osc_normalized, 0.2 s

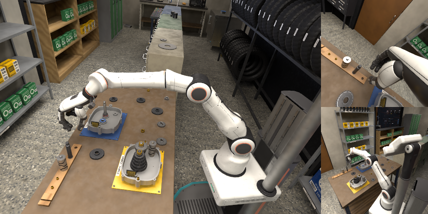R 852 -156 165, 2 -1 -100, 99 -13 3, 26, tips 21 43 176, 33 89 178, 9 90 178, -14 57 94, -31 56 85. Base. Camera 612 631 839, -18 -80 -57, -98 15 10

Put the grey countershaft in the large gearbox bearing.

[0.107, 0.210, -0.036, 0.000, 0.000, 0.000, 0.63, 0.000, 0.000, 0.000, 0.000, 0.000, 0.000, 0.000, 0.000, 0.000, 0.000, 0.000, 0.000, 0.000, 0.000, 0.000, 0.000, 0.000, 0.000]
